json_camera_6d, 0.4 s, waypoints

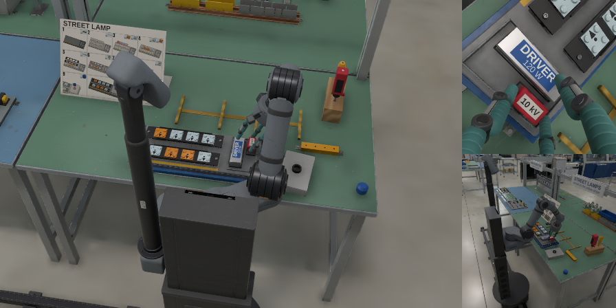R 62 -50 1839, -41 56 72, -90 -36 -23, 58. Base. Camera 1453, 3 -65 -76
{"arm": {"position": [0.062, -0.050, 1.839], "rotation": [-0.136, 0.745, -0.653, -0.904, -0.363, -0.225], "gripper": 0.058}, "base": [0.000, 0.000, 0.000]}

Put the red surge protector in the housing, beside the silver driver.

{"arm": {"position": [0.062, -0.045, 1.844], "rotation": [-0.136, 0.749, -0.648, -0.908, -0.355, -0.220], "gripper": 0.053}, "base": [0.000, 0.000, 0.000]}
